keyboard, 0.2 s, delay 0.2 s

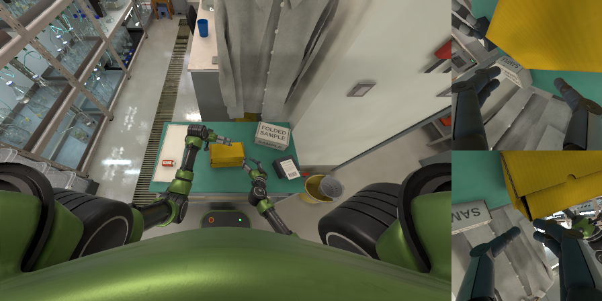R 129 798 343, -36 31 88, -92 -26 -28, 20, tips 0 -19 145, 12 19 147, -12 17 146. L -5 788 459, 77 63 9, -58 63 52, 89, tips 0 54 145, 12 -50 147, -12 -53 147. Base. Head 0 63. Camera 931, 0 89 45, 100 0 0

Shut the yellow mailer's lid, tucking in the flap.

R> d28 w24 k3 e1 j5 L> d5 r1 s17 k3 q6 j5
